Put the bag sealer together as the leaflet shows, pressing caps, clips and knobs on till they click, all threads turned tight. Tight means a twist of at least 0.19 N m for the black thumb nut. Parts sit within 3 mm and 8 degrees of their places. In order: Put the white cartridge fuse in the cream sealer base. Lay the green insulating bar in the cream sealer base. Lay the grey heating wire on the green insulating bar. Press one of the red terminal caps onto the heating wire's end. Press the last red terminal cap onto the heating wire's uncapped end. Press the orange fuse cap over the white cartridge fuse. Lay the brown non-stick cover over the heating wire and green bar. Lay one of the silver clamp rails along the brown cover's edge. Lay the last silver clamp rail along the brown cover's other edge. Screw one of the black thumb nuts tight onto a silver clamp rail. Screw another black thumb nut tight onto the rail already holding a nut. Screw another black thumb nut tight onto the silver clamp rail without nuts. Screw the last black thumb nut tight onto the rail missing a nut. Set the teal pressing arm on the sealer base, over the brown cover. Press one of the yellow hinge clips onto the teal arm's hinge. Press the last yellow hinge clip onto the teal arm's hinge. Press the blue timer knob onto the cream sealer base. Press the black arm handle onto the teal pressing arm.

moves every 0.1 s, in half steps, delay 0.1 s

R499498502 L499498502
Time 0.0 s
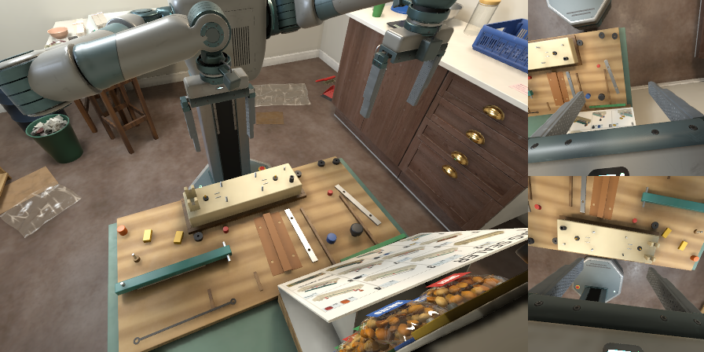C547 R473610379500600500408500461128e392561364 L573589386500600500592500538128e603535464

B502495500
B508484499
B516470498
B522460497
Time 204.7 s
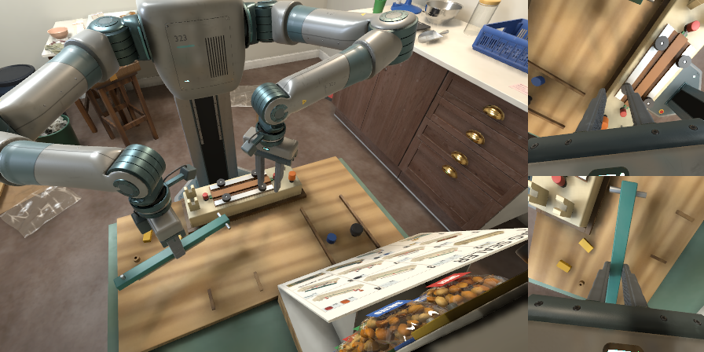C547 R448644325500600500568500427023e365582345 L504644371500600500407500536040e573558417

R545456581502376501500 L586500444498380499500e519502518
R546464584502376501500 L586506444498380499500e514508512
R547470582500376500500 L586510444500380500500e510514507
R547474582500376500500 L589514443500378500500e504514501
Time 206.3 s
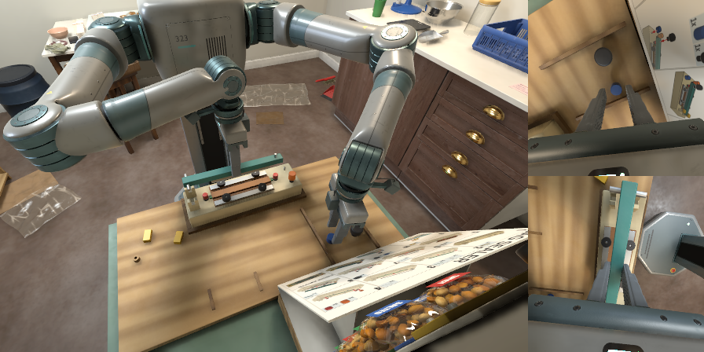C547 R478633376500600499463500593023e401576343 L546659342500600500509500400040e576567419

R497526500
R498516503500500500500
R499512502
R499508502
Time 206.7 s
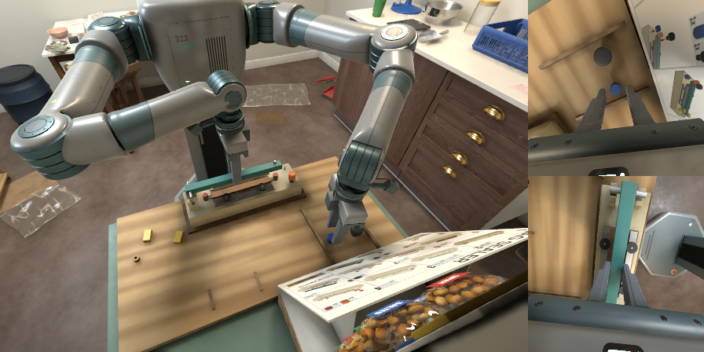C547 R478640376500600500463500593023e401581343 L546659342500600500509500400040e576567419

hold
R499500502
hold
hold
hold
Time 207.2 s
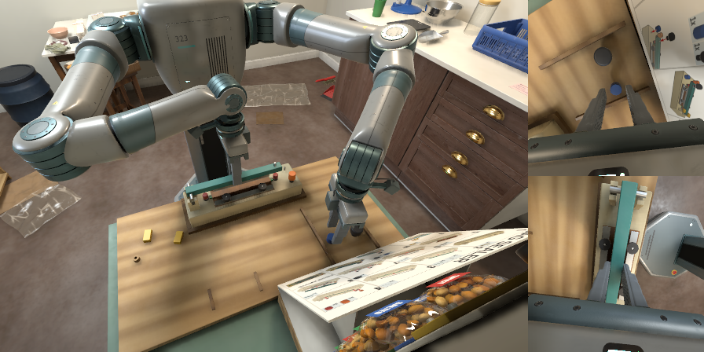C547 R478641376500600500463500593023e401582343 L546659342500600500509500400040e576567419

hold
R496498502
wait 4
R499500502
R499504502
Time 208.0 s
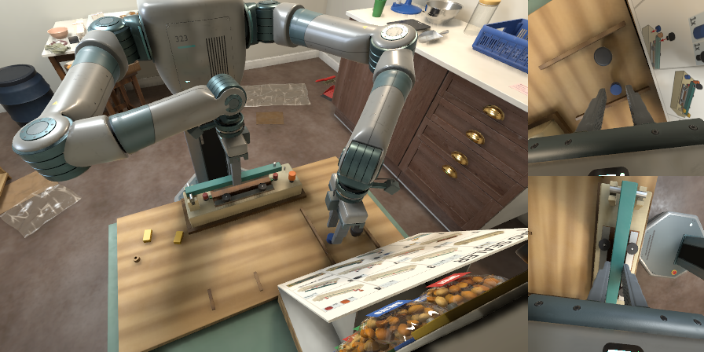C547 R478642376500600500463500593023e400582343 L546659342500600500509500400040e576567419

R499508502
R499512502
R499514502
R497514500
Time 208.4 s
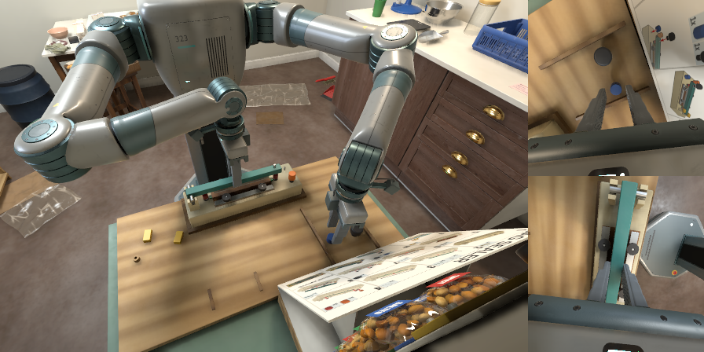C547 R478644376500600500463500593023e400583343 L546659342500600500509500400040e576567419

R497514500
hold
hold
R499498502
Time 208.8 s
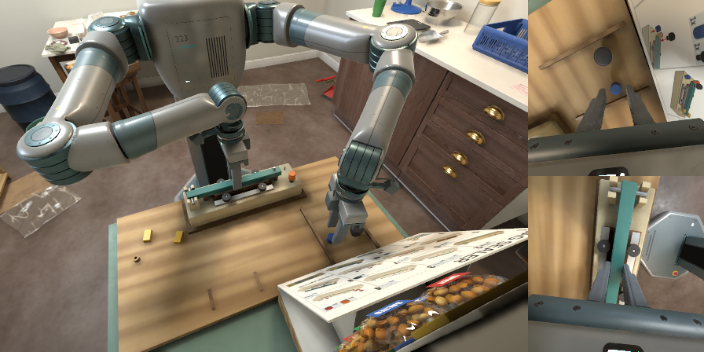C547 R478646376500600500463500593023e400585343 L546659342500600500509500400040e576567419

hold
hold
R499500502500500500513
hold
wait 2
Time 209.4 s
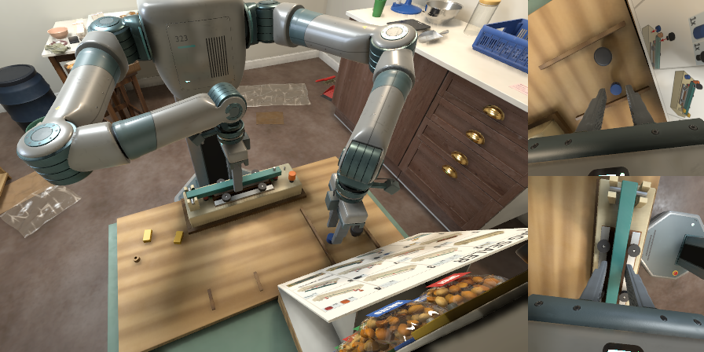C547 R478646376500600500463500593036e400585343 L546659342500600500509500400040e576567419

R499490502500500500513
R499474502
R499448502
R498422503
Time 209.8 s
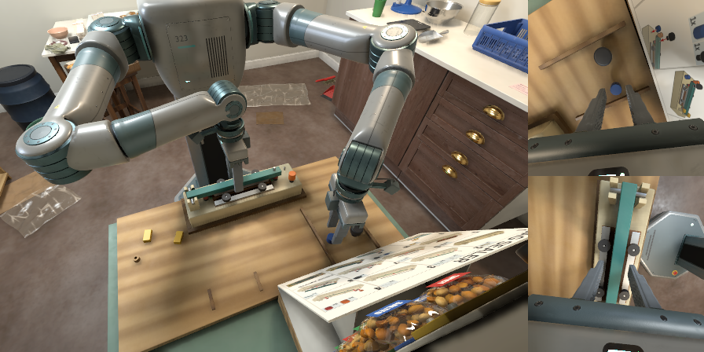C547 R478644376500600500463500593049e400584343 L546659342500600500509500400040e576567419

R494418498500502500500
R483432490500504500500
R460458469500512500500
R432478444500520500500 L497498500
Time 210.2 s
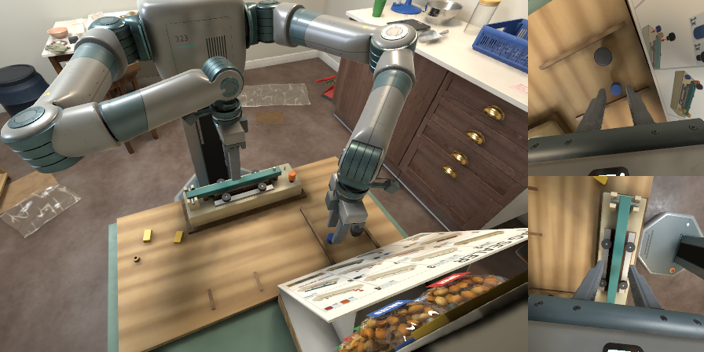C547 R476631375500600500464500593049e400576342 L546659342500600500509500400040e576567419

R407494424500528500500
R392504414500532500500
R387518410500532500500
R387530410499532502500e371516519
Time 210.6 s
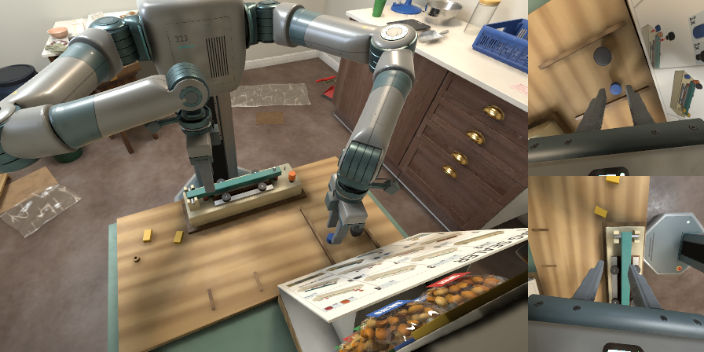C547 R460630361500600500481500598049e381576342 L546659342500600500509500400040e576567419

R395550413499530502500e382526525
R405570423499528502500e403534527
R427592441500522500500
R455612466
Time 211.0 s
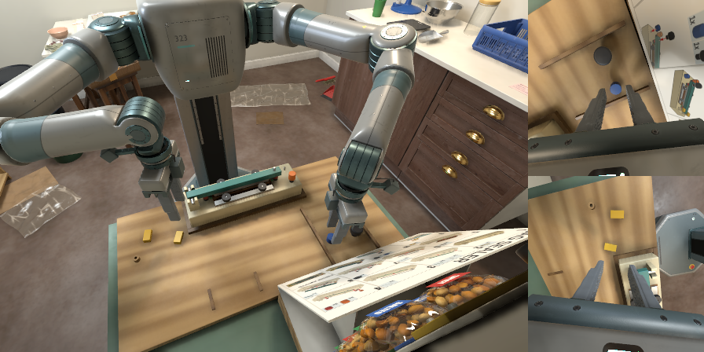C547 R442640345500600501499499600049e359580346 L546658342500600500509500400040e576567419

R480608486497506500500
R495582497497502500500 L500498503
R500548500
R500520503
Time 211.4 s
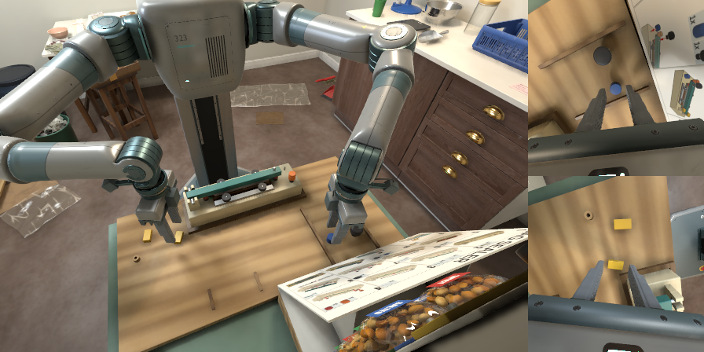C547 R438658342500600500503500600049e353590349 L546659342500600500509500400040e576567419

hold
hold
hold
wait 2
R502498501
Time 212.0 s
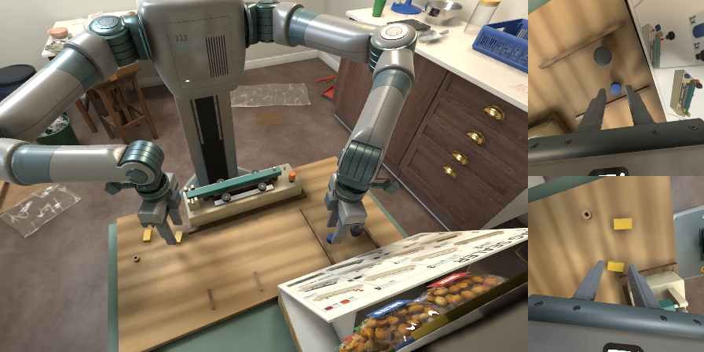C547 R438660342500600500503500600049e353591350 L546659342500600500509500400040e576566419

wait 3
R500512503
R502526501
R500534503
R499530502
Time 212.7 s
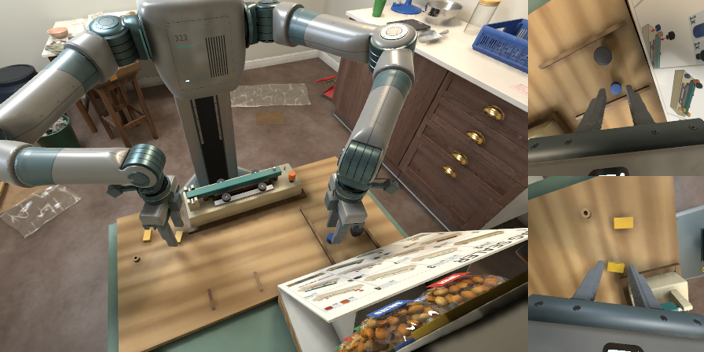C547 R438663342500600500503500600049e353592350 L546659342500600500509500400040e576567419

R499518502
R499508502500498500460
R500500503500498500460
R500498503500500500460
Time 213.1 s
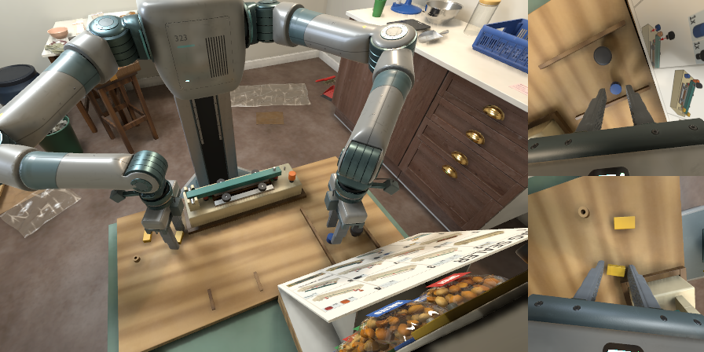C547 R438666342500600500503500600034e353594350 L546659342500600500509500400040e576566419

R500498503500500500490
R500494503500500500490
R500482503500500500490
R502462501500498500500
R504428505500486500500
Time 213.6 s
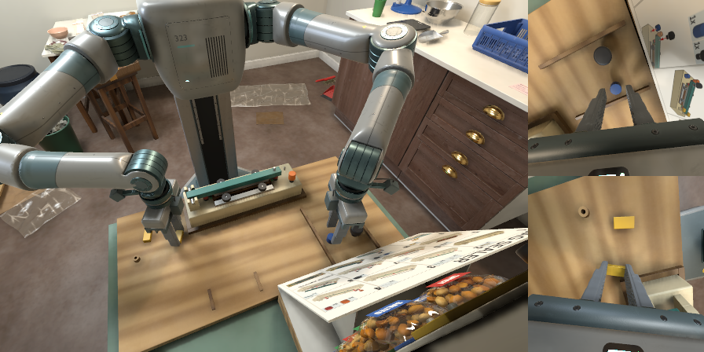C547 R438665342500600500503500600034e354594350 L546659342500600500509500400040e576567419

R507400510500466500500e509442487
R513390519500434500500e518438486
R519400528500406500500e522444486
R523422533500388500500
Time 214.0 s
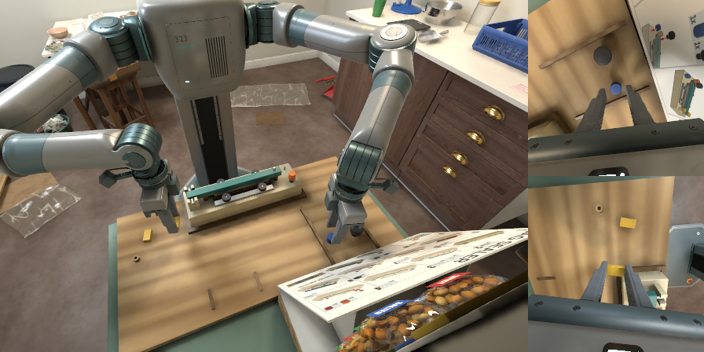C547 R440648344500600500476500597034e354586348 L546659342500600500509500400040e576567419

R525442535500380500500
R526458533502378501500
R526466536500378503500
R526474536500378500500
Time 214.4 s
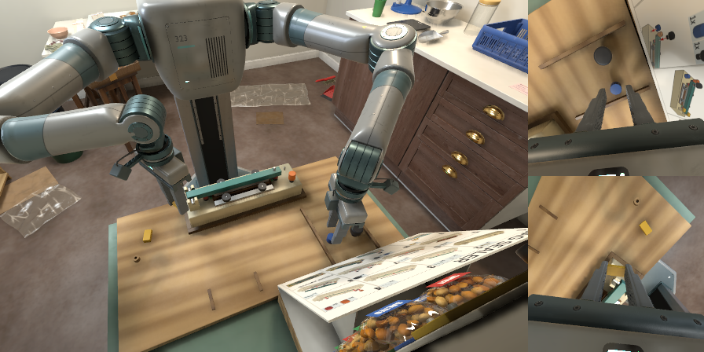C547 R444638350500600500417500555034e359579346 L546659342500600500509500400040e576567419

R525480535500380500500e533490491
R522488531500386500500e532492493
R519494528500400500500
R515508520500432500500
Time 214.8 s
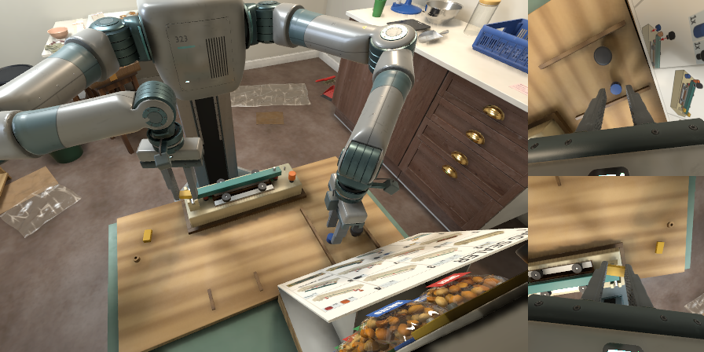C547 R449635355500600500401500486034e365577345 L546658342500600500509500400040e576567419

R506524512500464500500
R501528506
R499524502
R499518502
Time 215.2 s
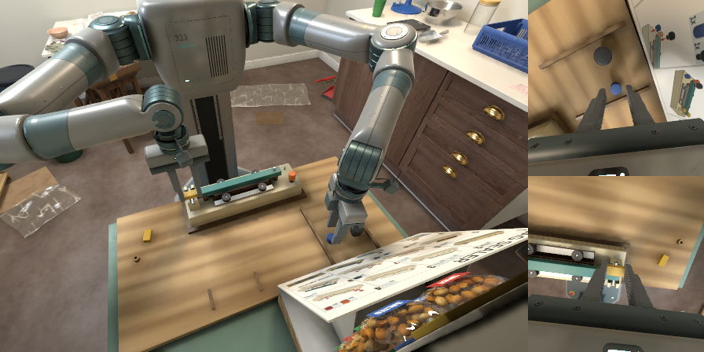C547 R450639357500600500407500463034e367579344 L546659342500600500509500400040e576566419

R499512502
R500506503
hold
hold
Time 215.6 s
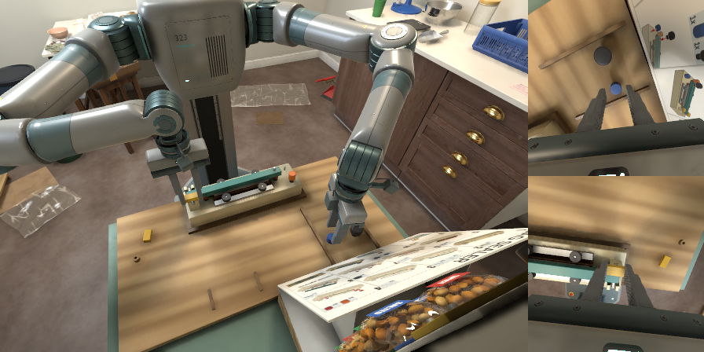C547 R450641357500600500407500463034e367581345 L546659342500600500509500400040e576566419

hold
R499500502
R499502502
R499508502
R499510502
R499512502
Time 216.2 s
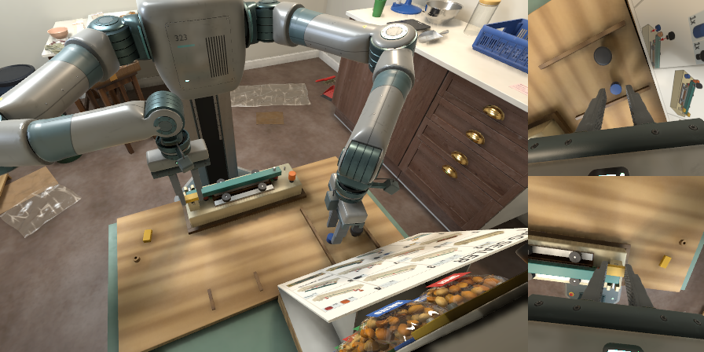C547 R450642357500600500407500463034e367582345 L546659342500600500509500400040e576566419

R500508500
R499506502
hold
hold
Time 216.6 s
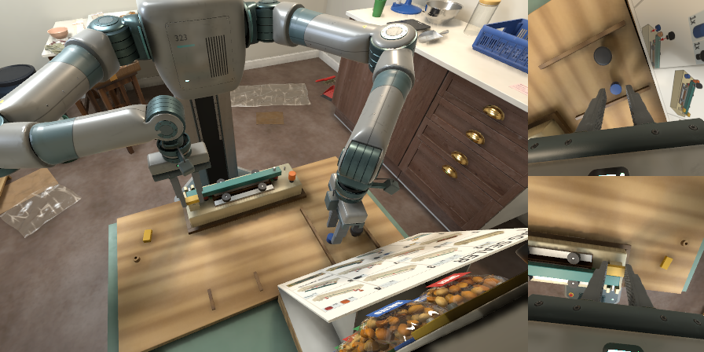C547 R450644357500600500407500463034e367583345 L546659342500600500509500400040e576566419

R499500502500498500500
hold
R499504502
R499514502
R499522502
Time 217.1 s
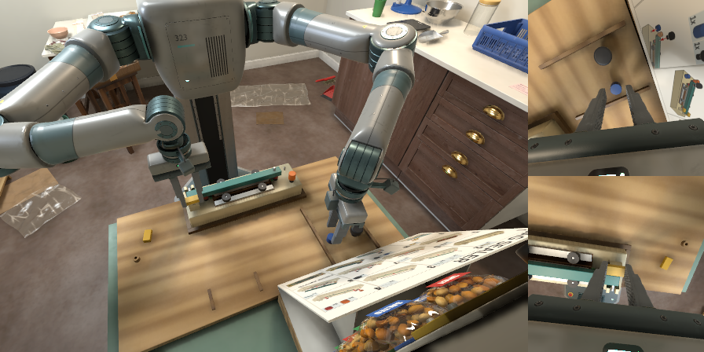C547 R450644357500600500407500462034e366583345 L546659342500600500509500400040e576566419

R499528502
R499528502
R499528502
R499522502
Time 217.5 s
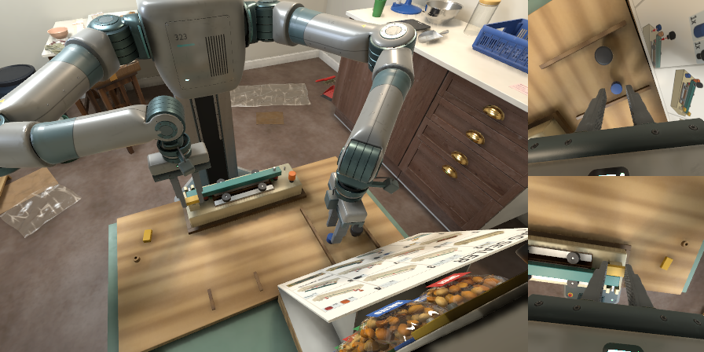C547 R450644357500600500407500462034e366583345 L546658343500600500509500400040e576567418

R499510502
R499502502
R499498502
R499496502
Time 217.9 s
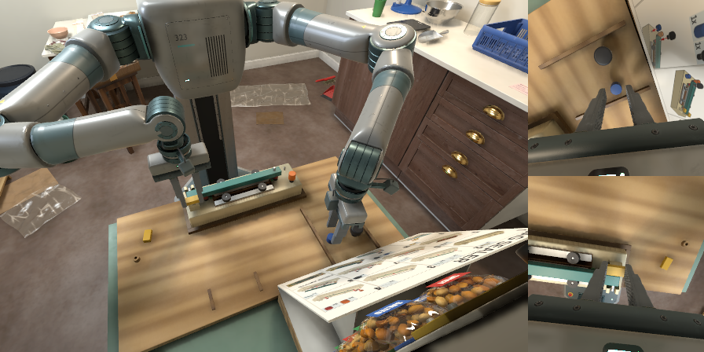C547 R450644357500600500407500462034e367583345 L546659342500600500509500400040e576567418

hold
hold
hold
hold
R500496503500500500512
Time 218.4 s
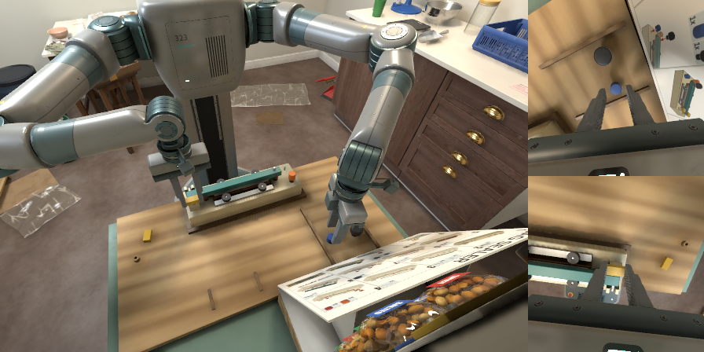C547 R450644357500600500407500462034e366583345 L546658342500600500509500400040e576566419

hold
hold
R499498502
R499490502
R499474502
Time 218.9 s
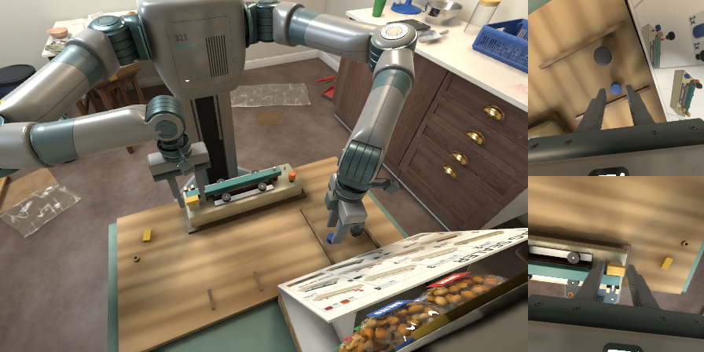C547 R450644357500600500407500462046e367583345 L546658342500600500509500400040e576566419

R497458500500506500503
R493450500500512500500
R477458494500534500500
R456474483500566500500e459482510
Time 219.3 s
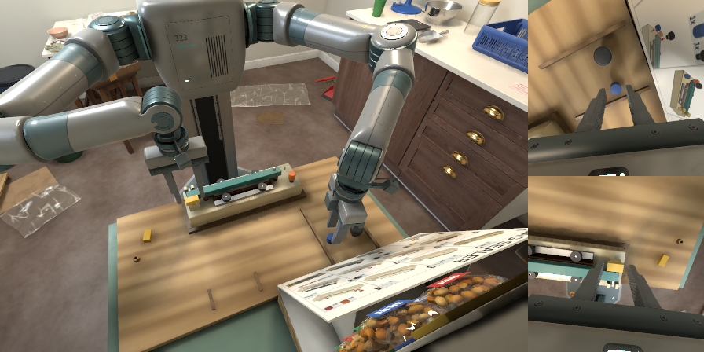C547 R450638357500600500406500465049e366580345 L546659342500600500509500400040e576566419

R435490474500596500500e431490518
R423502470500612500500e419498524
R419512469500620500500e419506528
R418522471500624500500e418512533
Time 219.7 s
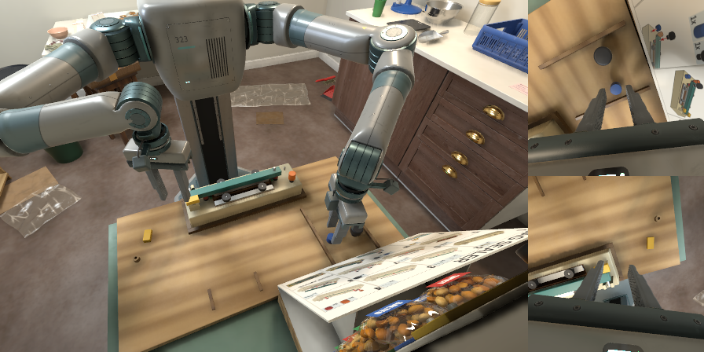C547 R440635353500600500401500516049e356577347 L546659342500600500509500400040e576567419

R419538469500624500500e421520535
R417552468500624500500e421526539
R425572471500612500500e435536537
R439590476499594502500e445540532
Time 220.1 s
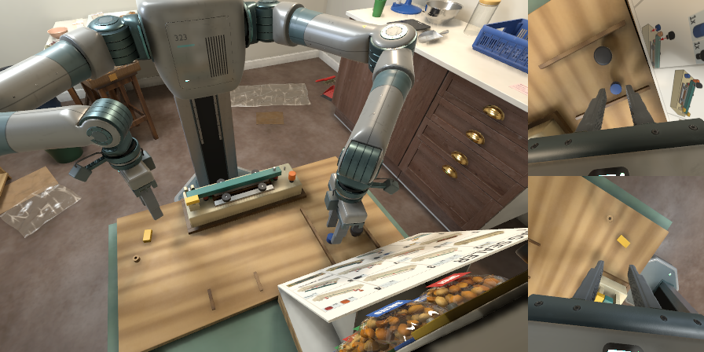C547 R425641347500600500440500580049e340580354 L546659342500600500509500400040e576567419

R457592484499564502500
R477574494499536502500
R491546499
R499522502498504499500
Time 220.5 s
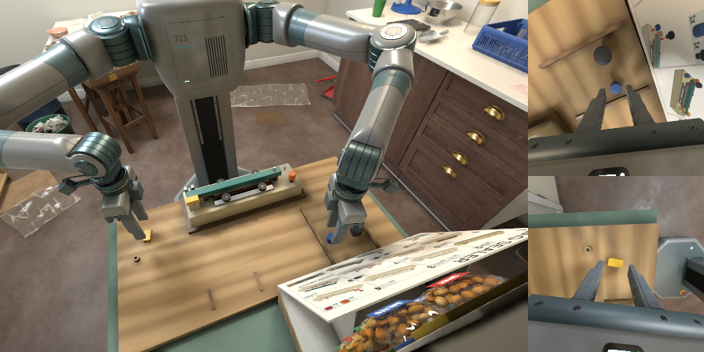C547 R416657343500600500482499598049e333587359 L546658342500600500509500400040e576567419

hold
hold
hold
R502512501
